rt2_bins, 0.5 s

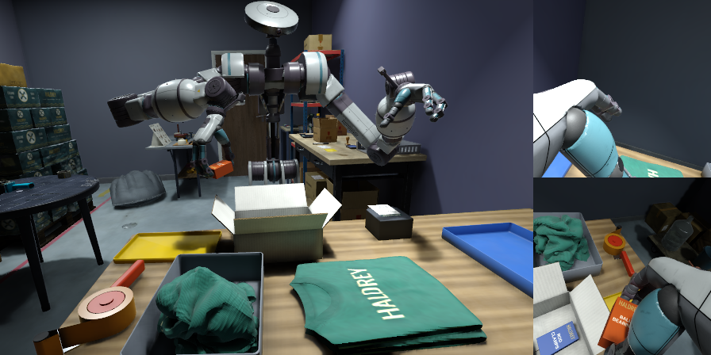R 545 -245 269, 1 27 -96, 62 -76 -20, 65, tips 22 14 153, 30 99 154, 6 100 155. L 661 310 413, 50 -57 -65, -85 -46 -25, 119, tips 21 13 152, 30 -130 154, 6 -130 154. Base. Camera 1473 -172 473, -96 8 -26, 9 100 -3

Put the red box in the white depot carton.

0 141 221 146 133 119 182 147 128 128 128 128 128 128 128 128 128 128 128 128 128 128 128 0 128 128 128 128 128 128 128 128 128 128 128 128
